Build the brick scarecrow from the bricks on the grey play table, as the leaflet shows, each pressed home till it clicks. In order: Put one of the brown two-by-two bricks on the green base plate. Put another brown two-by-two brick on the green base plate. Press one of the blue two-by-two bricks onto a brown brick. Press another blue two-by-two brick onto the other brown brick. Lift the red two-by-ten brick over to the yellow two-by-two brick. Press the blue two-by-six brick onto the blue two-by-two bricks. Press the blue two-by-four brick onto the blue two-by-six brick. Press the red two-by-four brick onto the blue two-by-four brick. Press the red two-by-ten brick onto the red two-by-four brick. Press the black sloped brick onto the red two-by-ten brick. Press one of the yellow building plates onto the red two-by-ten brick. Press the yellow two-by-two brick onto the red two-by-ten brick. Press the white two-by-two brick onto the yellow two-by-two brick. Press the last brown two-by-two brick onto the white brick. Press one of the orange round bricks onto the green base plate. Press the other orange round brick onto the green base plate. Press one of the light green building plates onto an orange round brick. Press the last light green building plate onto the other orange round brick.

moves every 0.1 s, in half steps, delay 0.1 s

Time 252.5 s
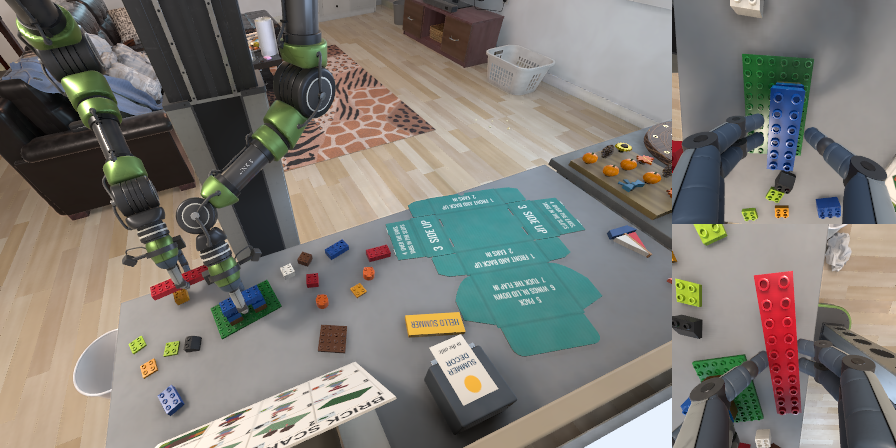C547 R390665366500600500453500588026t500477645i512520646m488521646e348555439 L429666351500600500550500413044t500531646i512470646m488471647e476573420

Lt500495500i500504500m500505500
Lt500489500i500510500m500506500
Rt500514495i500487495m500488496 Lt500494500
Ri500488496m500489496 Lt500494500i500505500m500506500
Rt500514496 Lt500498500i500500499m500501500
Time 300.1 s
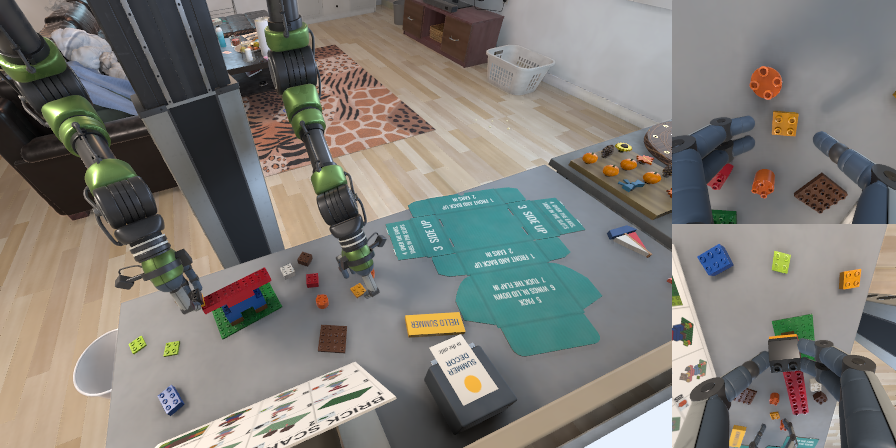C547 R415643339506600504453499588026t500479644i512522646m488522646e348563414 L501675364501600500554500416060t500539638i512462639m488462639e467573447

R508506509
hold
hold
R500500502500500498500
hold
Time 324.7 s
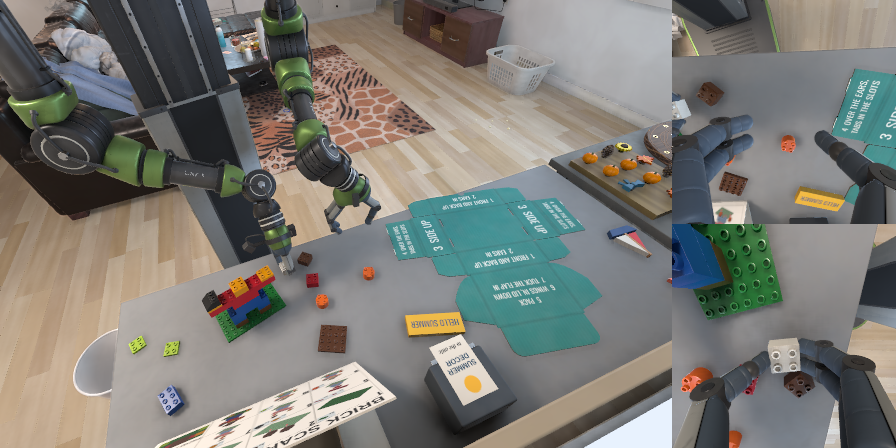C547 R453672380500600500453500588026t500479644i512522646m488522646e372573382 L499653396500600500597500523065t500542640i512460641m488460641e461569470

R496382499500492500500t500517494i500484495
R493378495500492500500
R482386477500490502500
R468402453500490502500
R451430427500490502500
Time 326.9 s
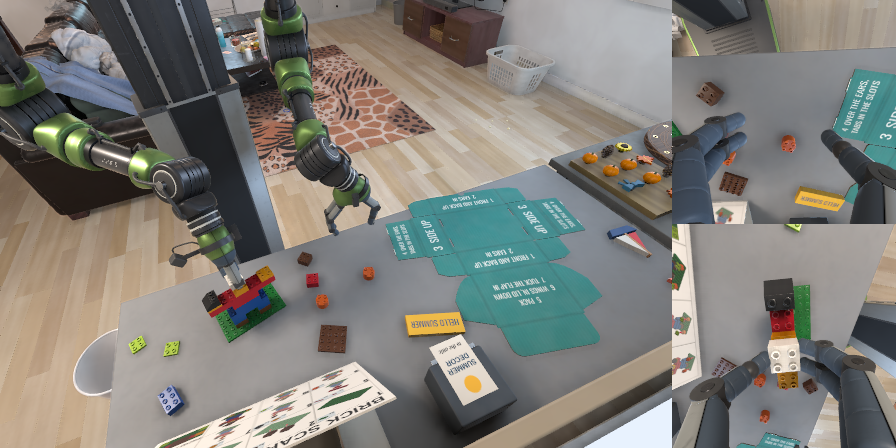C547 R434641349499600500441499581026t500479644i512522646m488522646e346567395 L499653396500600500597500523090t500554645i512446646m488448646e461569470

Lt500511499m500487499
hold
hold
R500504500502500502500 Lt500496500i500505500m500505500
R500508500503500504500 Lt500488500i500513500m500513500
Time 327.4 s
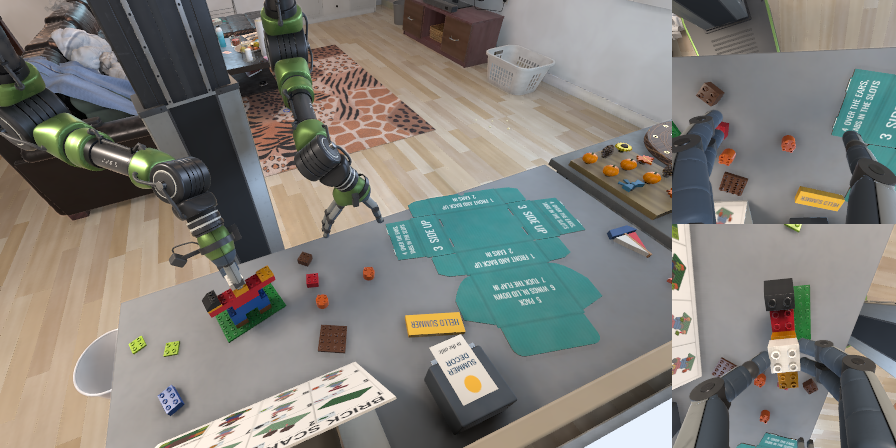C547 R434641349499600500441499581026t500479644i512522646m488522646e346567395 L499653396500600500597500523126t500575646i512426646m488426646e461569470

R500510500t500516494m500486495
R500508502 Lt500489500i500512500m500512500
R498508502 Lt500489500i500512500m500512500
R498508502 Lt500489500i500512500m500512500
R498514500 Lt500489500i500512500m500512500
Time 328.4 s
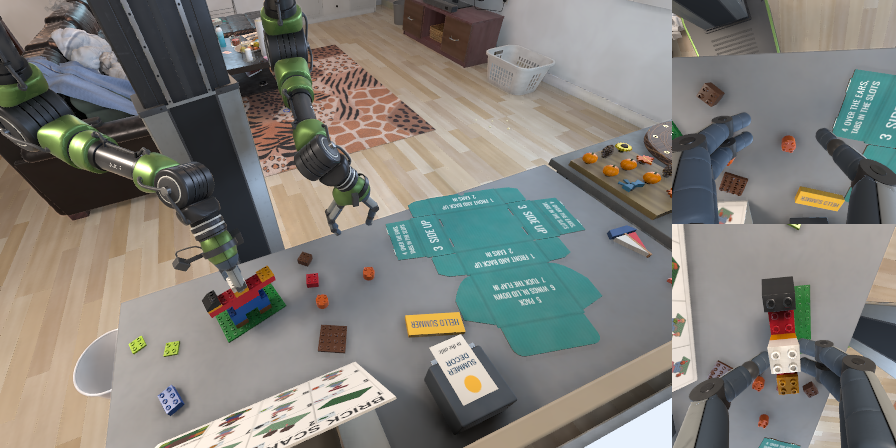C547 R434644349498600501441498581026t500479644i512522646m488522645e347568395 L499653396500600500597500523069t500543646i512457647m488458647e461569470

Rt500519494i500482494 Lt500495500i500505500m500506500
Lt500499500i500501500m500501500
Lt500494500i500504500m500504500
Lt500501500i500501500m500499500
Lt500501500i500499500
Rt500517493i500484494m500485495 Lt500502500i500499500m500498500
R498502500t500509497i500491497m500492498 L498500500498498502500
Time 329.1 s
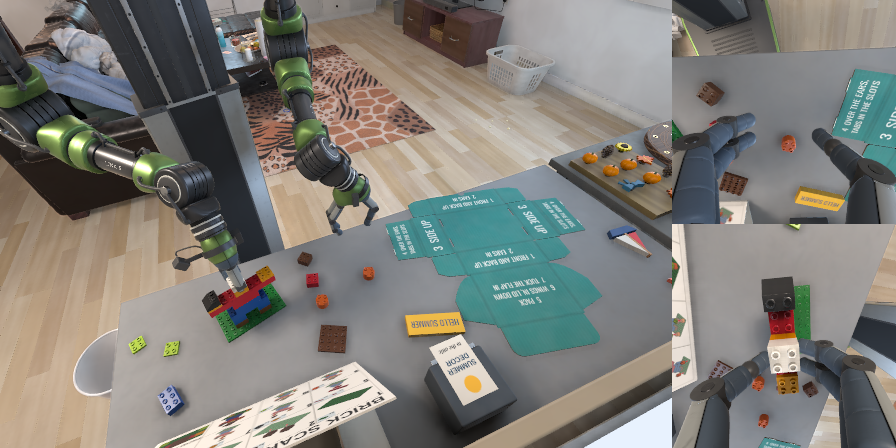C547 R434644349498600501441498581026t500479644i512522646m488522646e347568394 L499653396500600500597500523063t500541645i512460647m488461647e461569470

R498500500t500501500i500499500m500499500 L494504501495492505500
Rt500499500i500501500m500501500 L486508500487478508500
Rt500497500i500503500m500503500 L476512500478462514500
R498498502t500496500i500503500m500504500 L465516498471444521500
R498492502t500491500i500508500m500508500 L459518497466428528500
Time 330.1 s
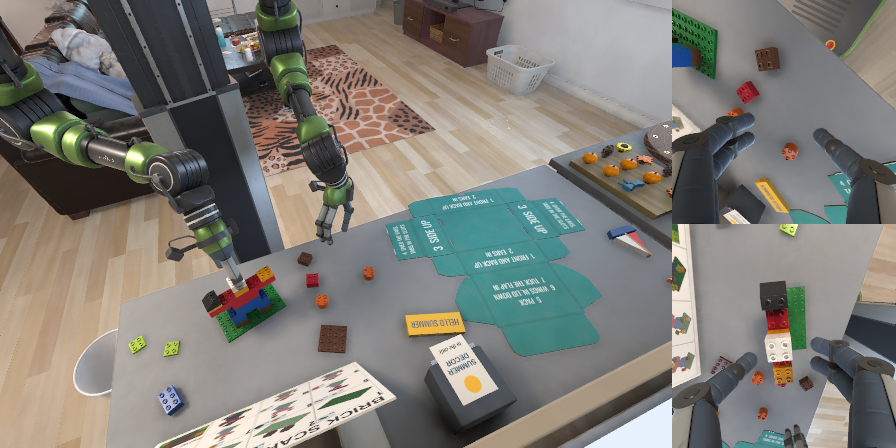C547 R432637351498600501441498581059t500461645i512537646m488537646e345567395 L486659394490593463550537579064t500541645i512460647m488460647e457567475

R437512573500500498500 L455520497496400527500
R437546573 L455518495504400526500
R440570569498502498500 L456518493510400527500
R453578557 L458518491516402526500
R464574540 L458520489522402525500
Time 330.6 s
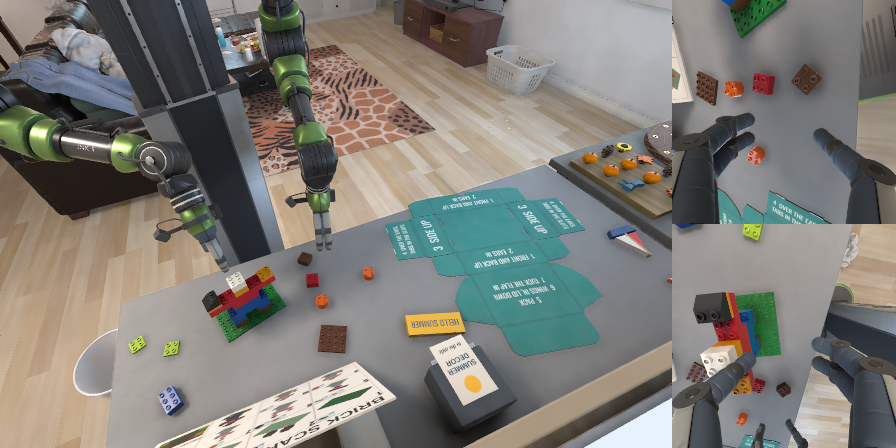C547 R419642365499600500441499581061t500460646i512538646m488538646e329560389 L477663393502591460477540589064t500541645i512460647m488460647e460567475

R478560526500500498500 L456520489531404525500
R488544516 L454522489536406524500
R495528509 L456522491540414524500
L460524490540426522500
L468522493533444517500
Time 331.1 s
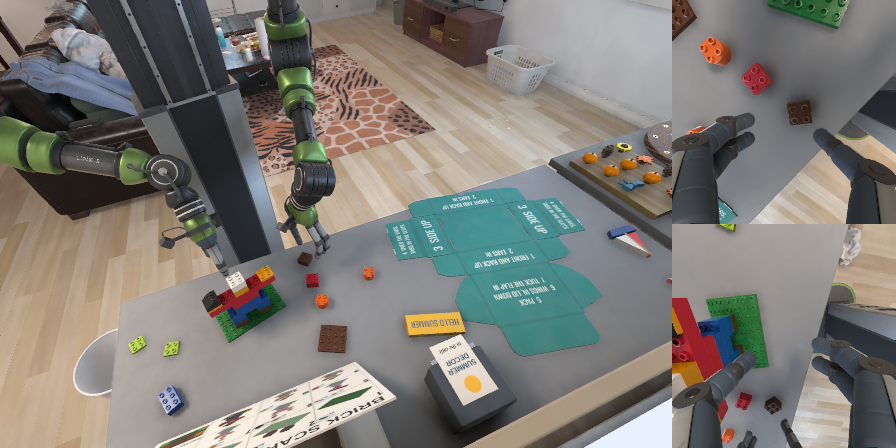C547 R415653370500600500441500581061t500460646i512538646m488538646e328560379 L467669390505599489417510554064t500541645i512460647m488460647e465571462

L477520496522462513500
L486514498513480506500
hold
hold
hold
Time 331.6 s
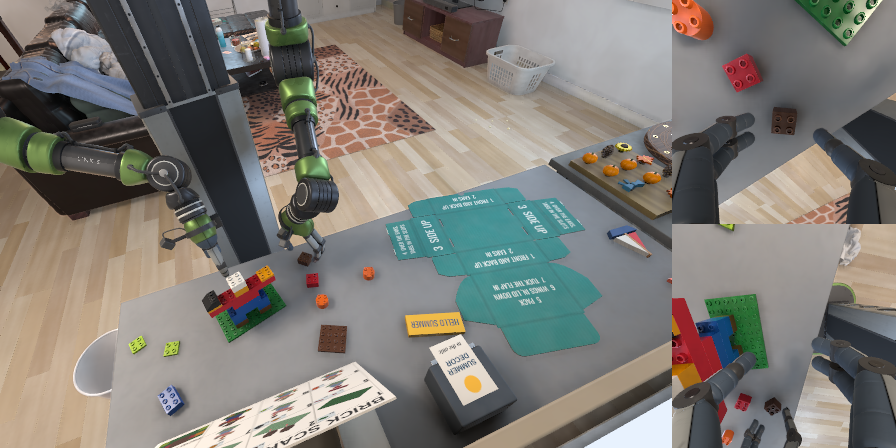C547 R415654370500600500441500581061t500460646i512538646m488538646e328560380 L464671390500600500408500540064t500541645i512460647m488460647e466572456

L500500500
hold
L500502500t500496500i500504500m500504500
L500506500t500488500i500512500m500512500
L500514502t500488500i500512500
L500524502t500488500i500512500m500512500
L500534502t500492500i500508500m500508500
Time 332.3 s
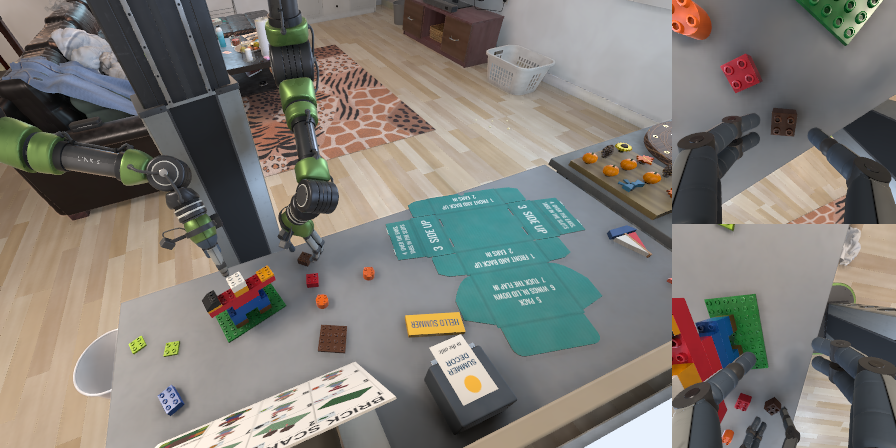C547 R415653370500600500441500581061t500460646i512538646m488538646e328560380 L464672390500600500408500540048t500533646i512468647m488468647e466572455

L502532502t500493498i500505499m500506499
L500526502t500497500i500503500m500503500
Lt500495499i500504499m500504499
Lt500487496i500511497m500510497
Lt500478491i500517494m500517494
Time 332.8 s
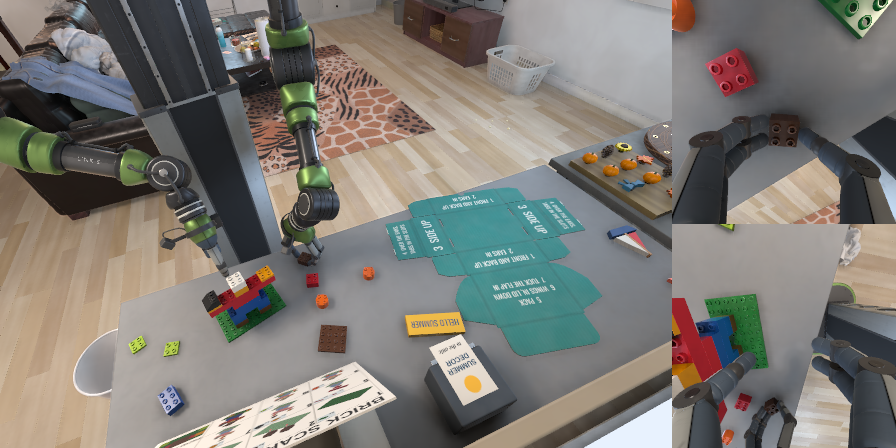C547 R415654370500600500441500581061t500460646i512538646m488538646e328560380 L464678390500600500408500540031t500524645i512476646m488476646e467573452

Li500517494m500517494
Lt500481493
Lt500483494i500516495m500516495
hold
L500498502t500484494i500515495m500515495
L500490502i500515496m500515496
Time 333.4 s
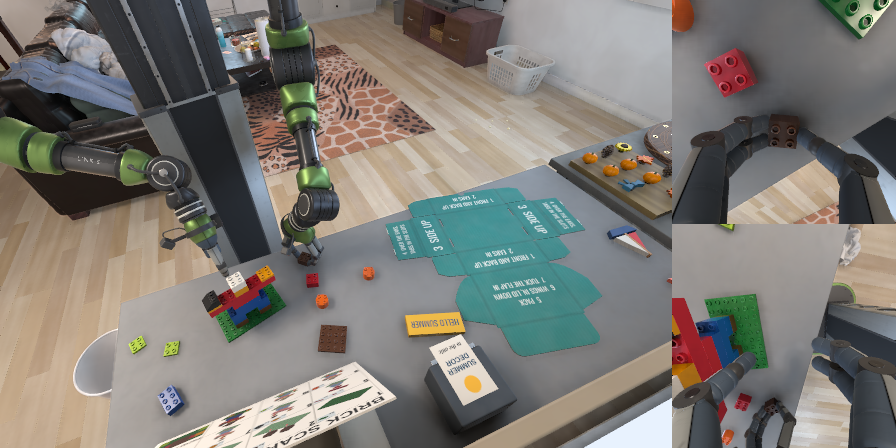C547 R415654370500600500441500581061t500460646i512538646m488538646e328560380 L464678390500600500408500540026t500521644i512478646m488478646e467573452

L502476500500498500500i500514496m500514496
L506456487498484500500t500485495
L510440472498466500500
L521446442500438500500
L528462414500416500500t500486495i500513496m500513496
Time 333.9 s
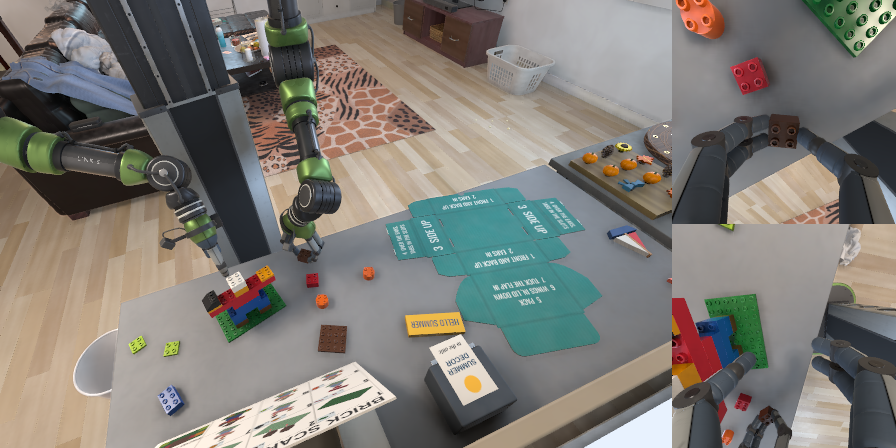C547 R415654370500600500441500581061t500460646i512538646m488538646e328560380 L465671387500600500404500529026t500521644i512478646m488478646e466572455

L535484395500402502500
R500500500 L537498391500398502500
L537506394500396500500
L536508397498396500500
L534508399498396498500
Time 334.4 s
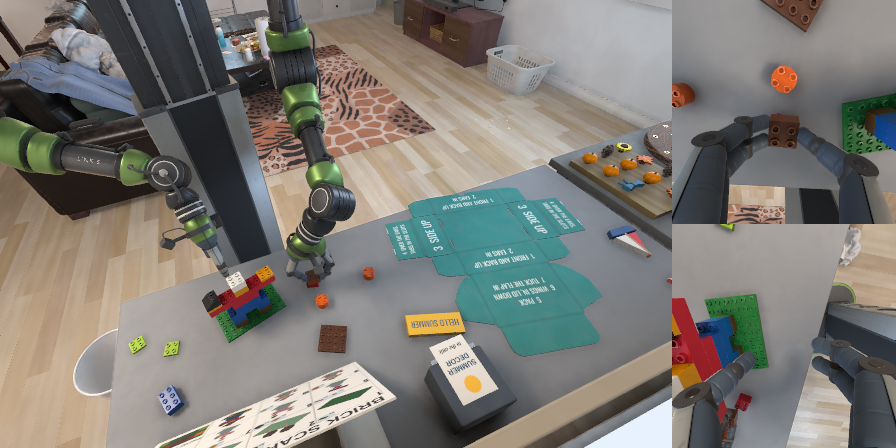C547 R415654370500600500441500581061t500460646i512538646m488538646e328560380 L473669366500600501409500459026t500521644i512478646m488478646e467573447

L534506397498396498500
L535506395498396498500
L535508393498398500500t500487496m500512496
L534512397498408500500
L529516408498424500500
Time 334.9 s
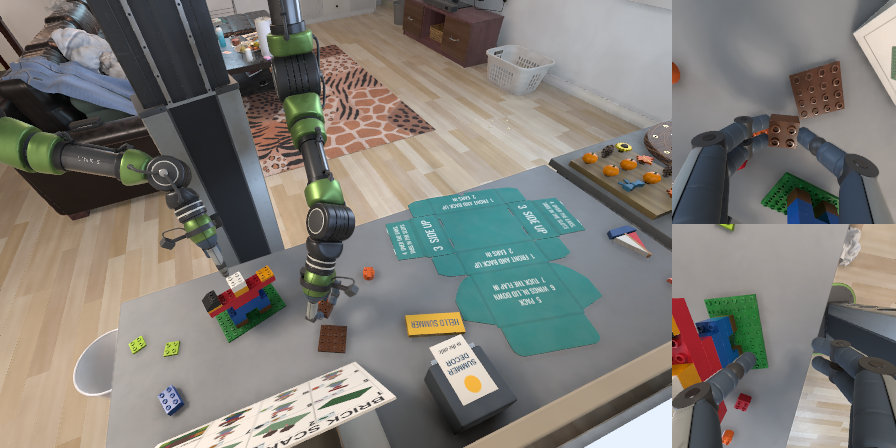C547 R415654370500600500441500581061t500460646i512538646m488538646e328560380 L481671341500600501468501405026t500521644i512478646m488478646e471572431

L519518434498450498500
L512518460498472498500
L505512483
Li500512497
hold
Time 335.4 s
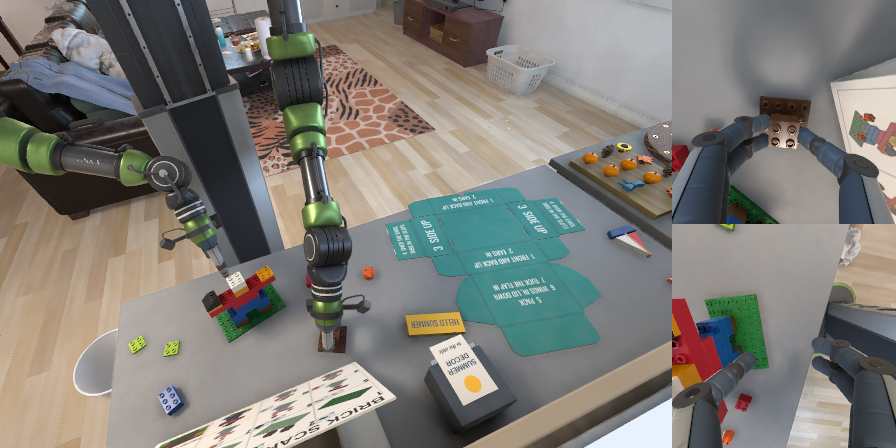C547 R415654370500600500441500581061t500460646i512538646m488538646e328560380 L484674332500600500491500400026t500522644i512478646m488478646e473570420

Lt500487496
Lm500511497
hold
L500502502
L500508502504498499500
L500510502t500488496i500511496
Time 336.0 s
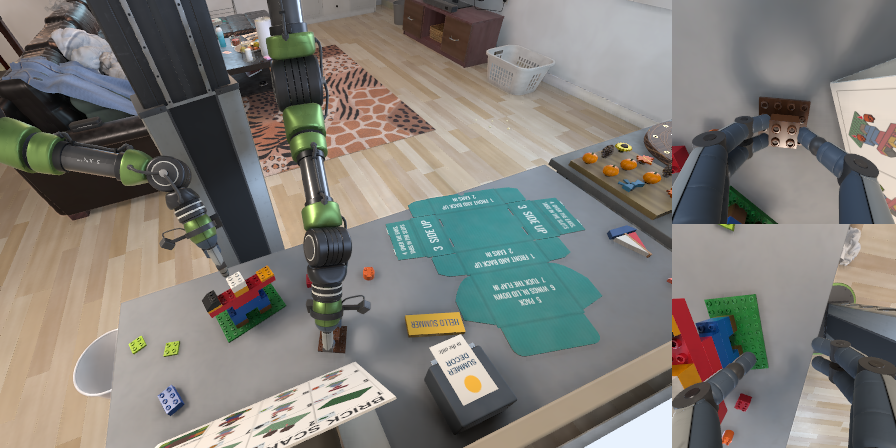C547 R415654370500600500441500581061t500460646i512538646m488538646e328560380 L484674332500600500491500400026t500522644i512478646m488478646e473570420

L500510502504500499500m500510497
L498508502t500489497
L498506500
L498510502t500488497m500511497
L501516504
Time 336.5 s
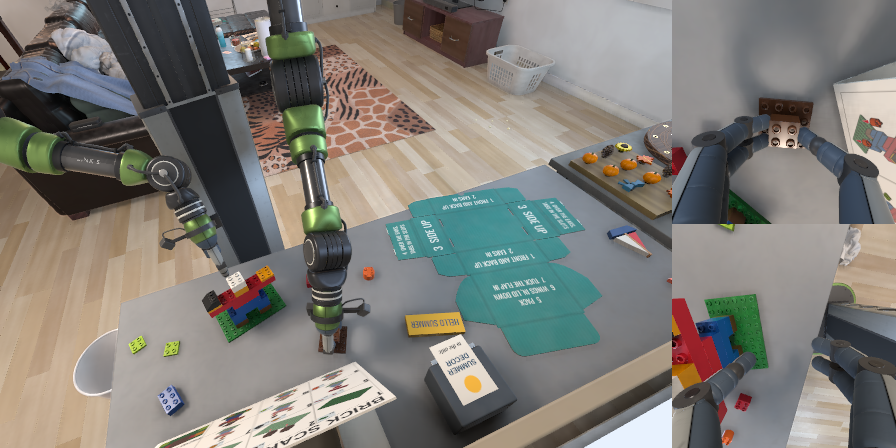C547 R415654370500600500441500581061t500460646i512538646m488538646e328560380 L484676332500600502491502400026t500522644i512478646m488478646e473569416

L501518504
hold
L501510504
L501504504
L501502504
hold
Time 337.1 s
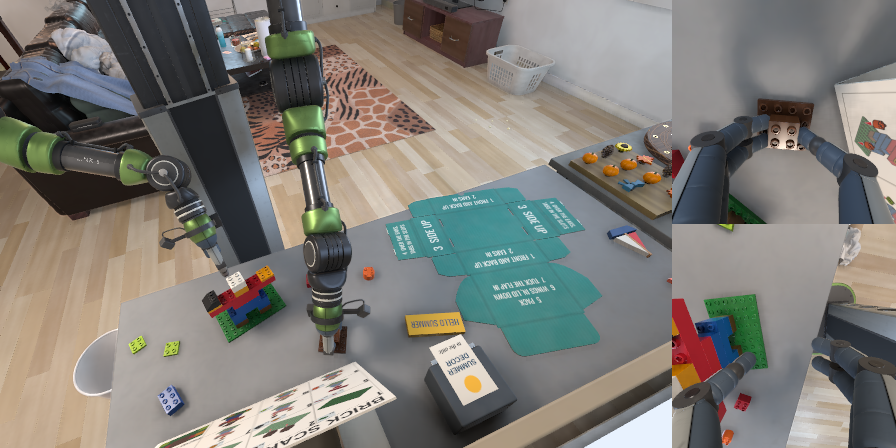C547 R415654370500600500441500581061t500460646i512538646m488538646e328560380 L484677332500600502491502400026t500521644i512478646m488478646e473569415

hold
L499502504
hold
hold
L498492502
L497478505
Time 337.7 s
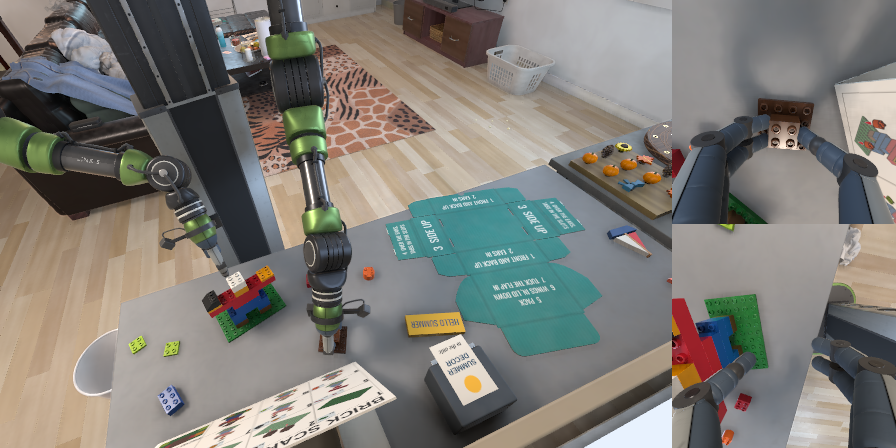C547 R415654370500600500441500581061t500460646i512538646m488538646e328560380 L484677332500600502491502400027t500522645i512478646m488478646e473569416

L487454506500506500500
L474430512500514500500
L453410520500526500500t500488496i500510497m500509497
L434400527500536500500
L422398529500544502500
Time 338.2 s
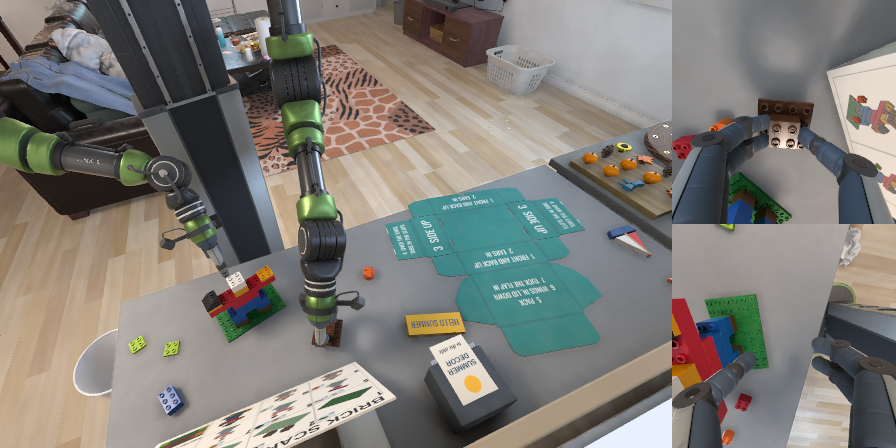C547 R415654370500600500441500581061t500460646i512538646m488538646e328560379 L479665333501600502482502402027t500522645i512478646m488478646e470572429

L418402530500548502500
L418406530500548502500
L420410531500548502500
L420410530500548502500
L416414532502550502500
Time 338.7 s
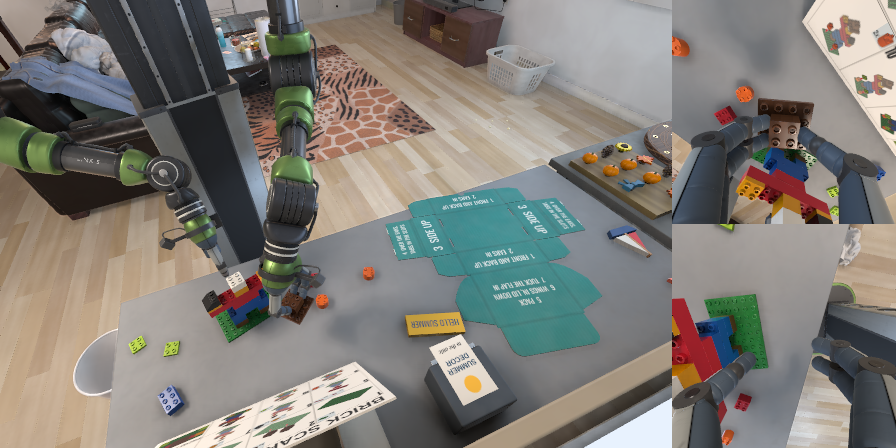C547 R415654370500600500441500581061t500460646i512538646m488538646e328560380 L464646339501600502453502412027t500522645i512478646m488478646e468573438

L405426536502550502500
L395442540502548502500
L395468538500540502500
L404490534500532502500
L431510526500522502500
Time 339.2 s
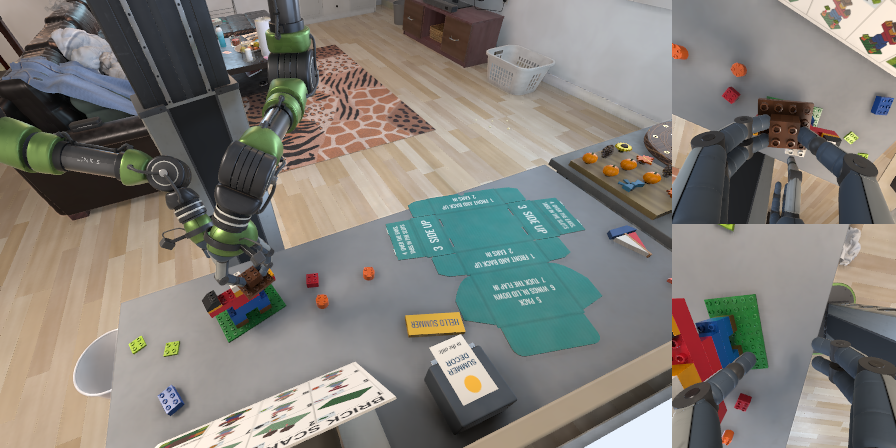C547 R415654370500600500441500581061t500460646i512538646m488538646e328560380 L443632345502600502426502433027t500522645i512478646m488478646e468573442

L456516517
L481514509
hold
hold
L500500502
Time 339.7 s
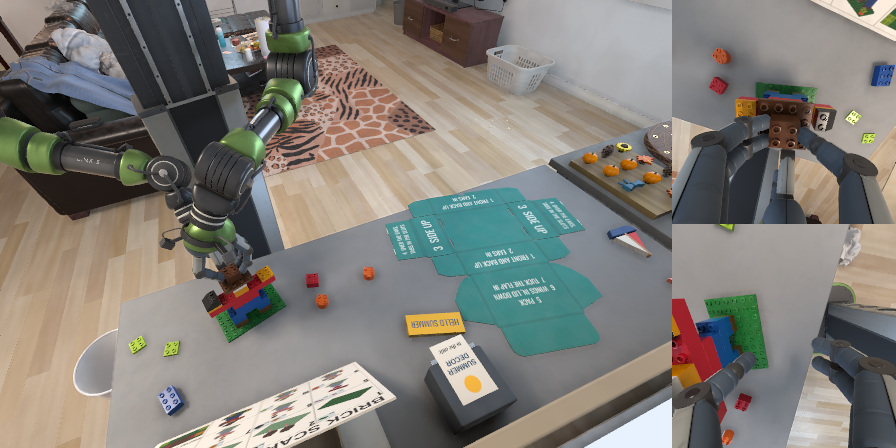C547 R415654370500600500441500581061t500460646i512538646m488538646e328560380 L434634349501600502420502441027t500522645i512478646m488478646e468573442

hold
Lt500489496i500509498
L500502502500502502500
L501506504498502502500
L501510504
L501510504
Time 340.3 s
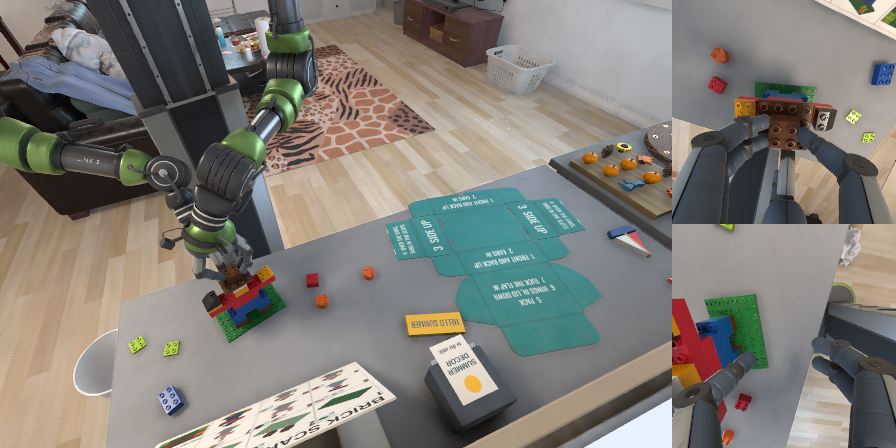C547 R415654370500600500441500581061t500460646i512538646m488538646e328560380 L434635349500600502419501441027t500522645i512478646m488478646e468573442

L500508502
L500506502
L500508502
L500516502
L500518502t500488496i500511497m500511497
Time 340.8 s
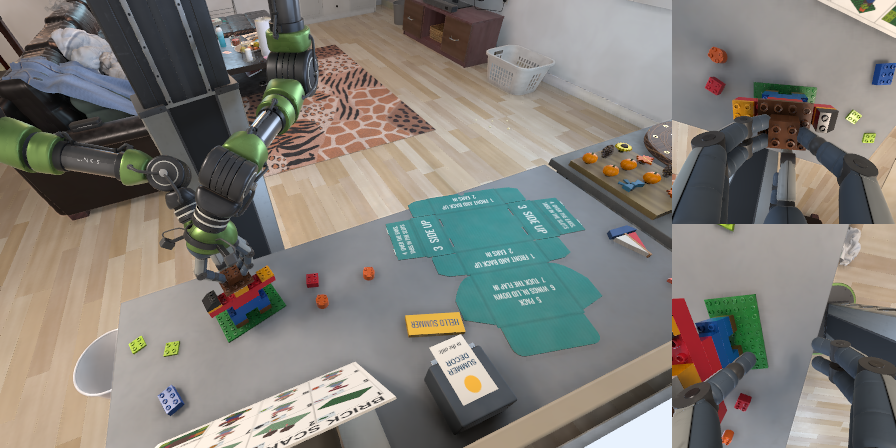C547 R415654370500600500441500581061t500460646i512538646m488538646e328560380 L434636349500600501419501441027t500521644i512478646m488478646e468573442

L501518504
L501510504t500487496i500512497m500512497
L501504504
L501500504
L501500504500500502500
hold
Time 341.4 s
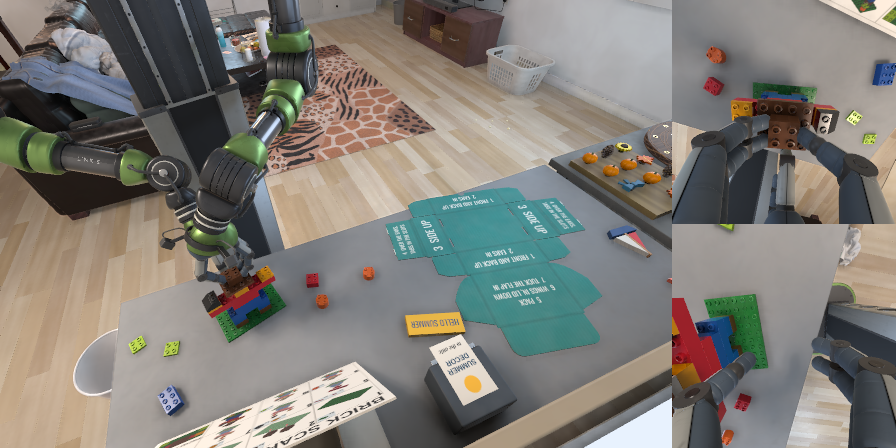C547 R415654370500600500441500581061t500460646i512538646m488538646e328560380 L433637349500600501419501441026t500521644i512478646m488478646e468573442

hold
hold
L500500502t500493498i500506498m500506498
L500496502t500499500i500500501m500500501
L500486502t500501500i500498500m500498500
L501474504t500503500i500497500m500497500
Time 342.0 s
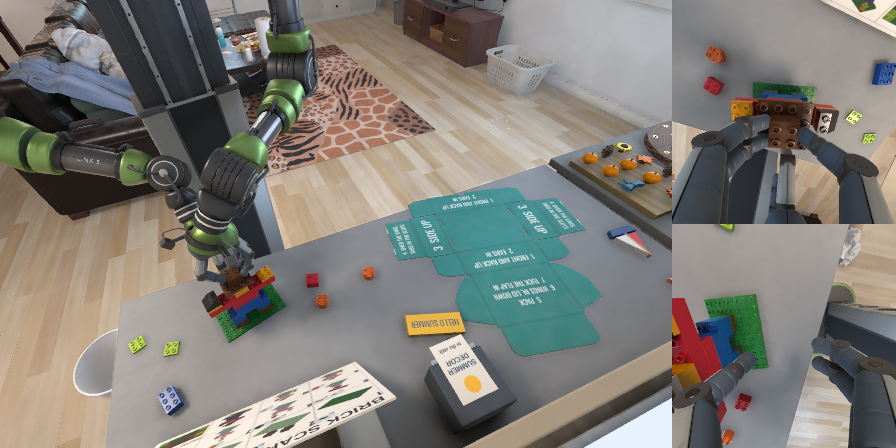C547 R415654370500600500441500581061t500460646i512538646m488538646e328560380 L433637349499600501419500441028t500522645i512478646m488478646e468573442

L500466502
L501464504
L502474502t500502500i500499500m500499500
L502486502i500499500m500499500
Lt500502500
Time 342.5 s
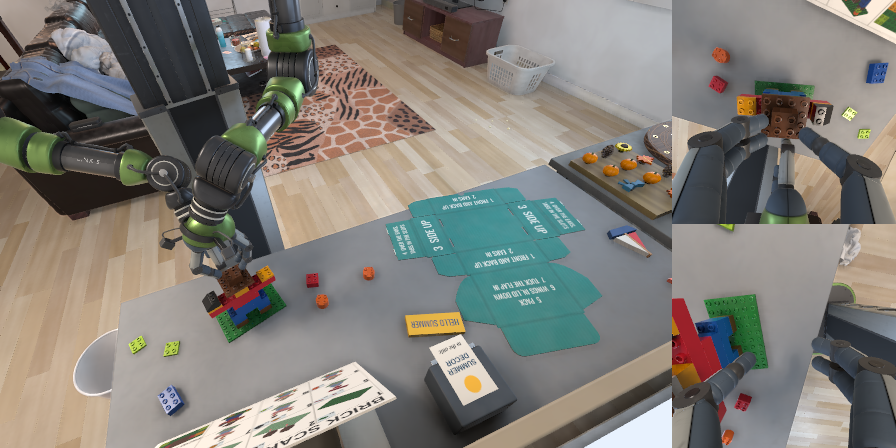C547 R415654370500600500441500581061t500460646i512538646m488538646e328560380 L433631349499600501419500441033t500525645i512475646m488475646e468573443

Li500499500
hold
Lt500501500m500499500
Lt500488502i500509502m500508502
hold
Lt500487501i500509501m500509501
Lt500491499i500512499m500512499
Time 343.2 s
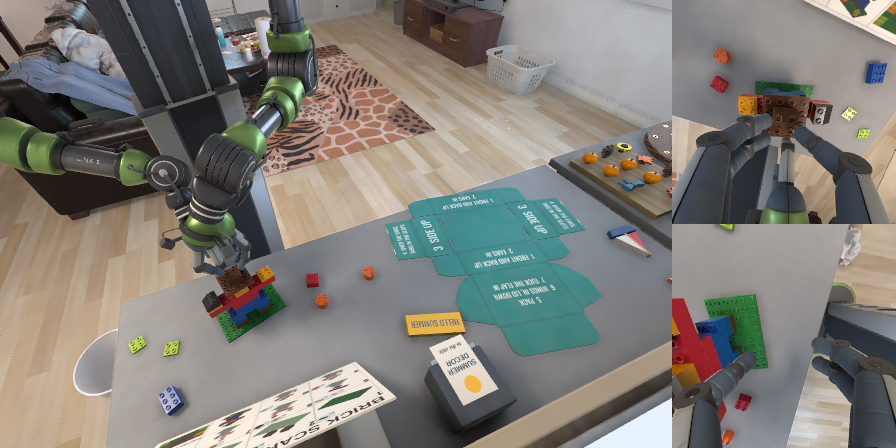C547 R415654370500600500441500581061t500460646i512538646m488538646e328560380 L434631349499600501419500441021t500518647i512480648m488480648e468573443

hold
hold
Li500503499
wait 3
L500500502
L500502500
L500506500
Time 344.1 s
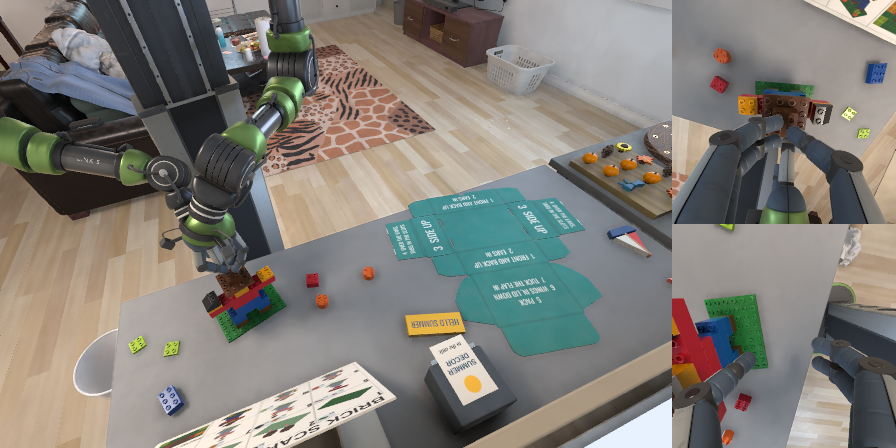C547 R415654370500600500441500581061t500460646i512538646m488538646e328560380 L434631349499600501419500441004t500511646i512491647m488490647e468573443

L500512500
L500514502
L500516502
L501514504
L499518506
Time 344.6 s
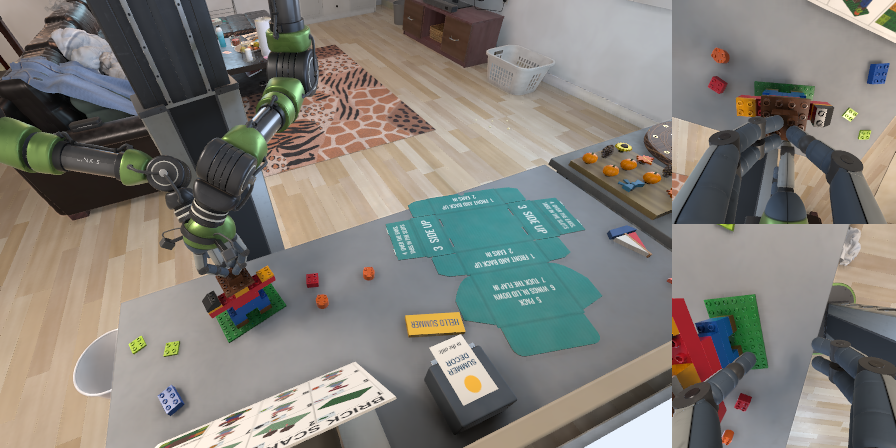C547 R415654370500600500441500581061t500460646i512538646m488538646e328560380 L434632349499600501419500441004t500511646i512491646m488490646e468573442

L499518506t500499500i500498502
Li500496503m500496503
Li500495504m500494504
Li500493504m500493504
L501506504i500492504m500492504
L501496504
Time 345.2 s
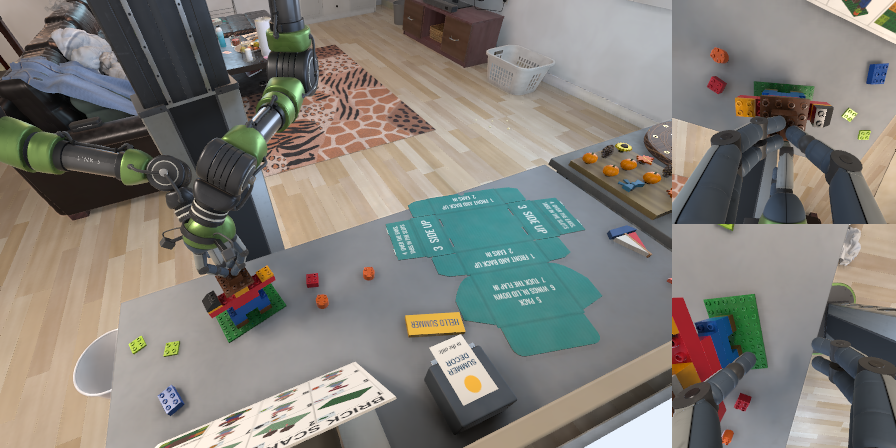C547 R415654370500600500441500581061t500460646i512538646m488538646e328560380 L433633349499600500419500441001t500511646i512493645m488493646e468573443

L501484504
L503474504i500497501m500497501
L502476502i500501499m500501499
L501484504i500503498m500503498
Lm500503499
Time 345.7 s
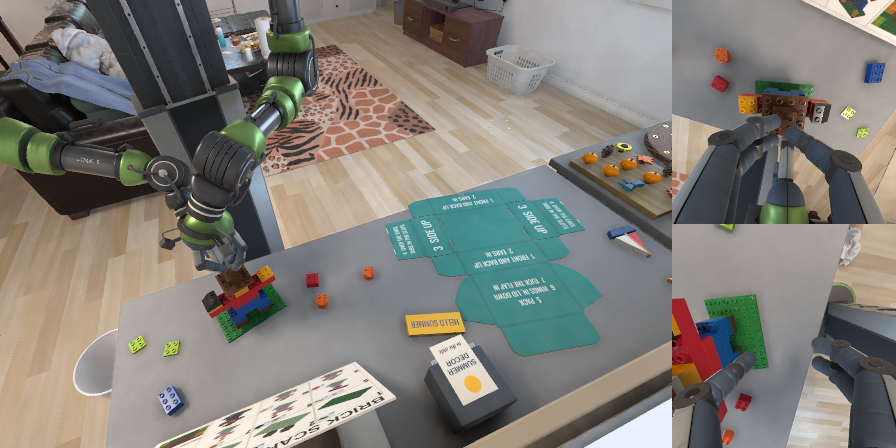C547 R415654370500600500441500581061t500460646i512538646m488538646e328560380 L433629349499600501419500441005t500510646i512488648m488488648e468573443

hold
Li500501500
hold
R501504506 L507500503t500508500i500493500m500492500
R500508512502498500500 L515500506t500517500i500484500m500483500
R506520525504496501500 L535500513500496500500t500524500i500478500m500476500
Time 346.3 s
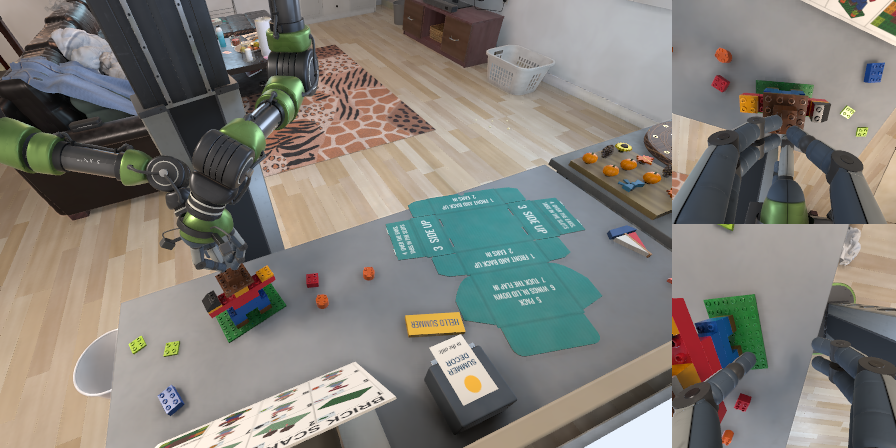C547 R415654370500600500441500581061t500460646i512538646m488538646e328560379 L434629349499600501419500441009t500514646i512488647m488488647e468573443

R516536538509494503500 L558500521500492500500t500523500i500477500m500477500
R542548548511494502500 L586508528502488502500
R571556551512496502500 L606520537502486502500
R599554546512500502500 L616536540503484504500
R615546536511504502500 L618552541502482502500i500498500
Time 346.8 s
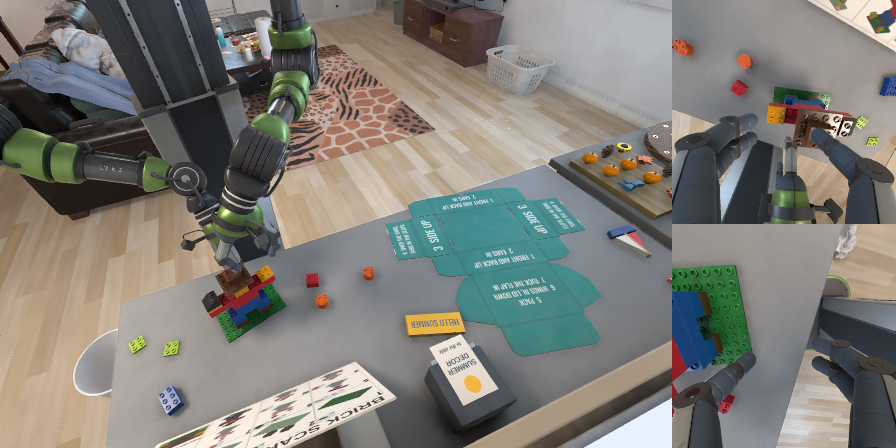C547 R425664379499600507439493579061t500460646i512538646m488538646e341566376 L451632355497600502424499435060t500539646i512463647m488463647e469573452

R625534522510508500500 L616566540502480502500
R631524509508510499500 L614572538502480502500
R633514492506510497500 L610576539502478502500
R630508478503512495500 L609576537504478501500
R625500461501512496500 L609578537504478501500
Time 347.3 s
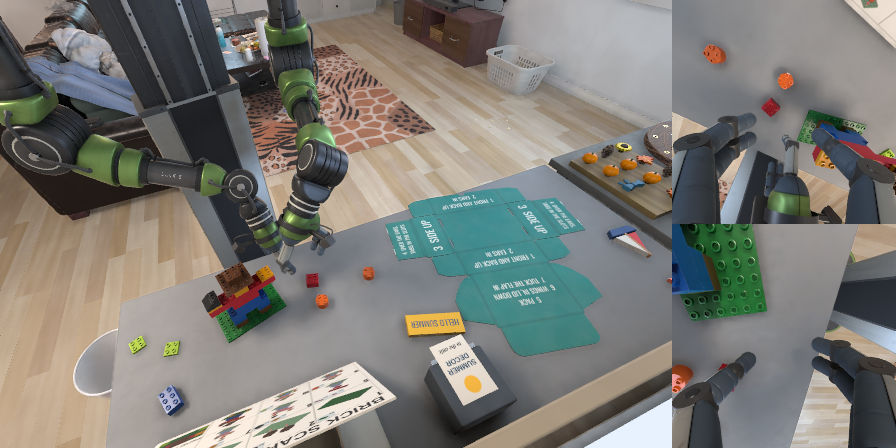C547 R453669381500599513444489582061t500460646i512538646m488538646e366573382 L475647364494600503435499424060t500539646i512462647m488462647e464572455

R619496446501512494500 L609576537504480501500
R608494427497512492500 L609576537502480502500
R591494412492512491500 L607574537502482502500
R567498404489512492500 L601572534502484502500
R539504404486510490500 L588566532502486500500
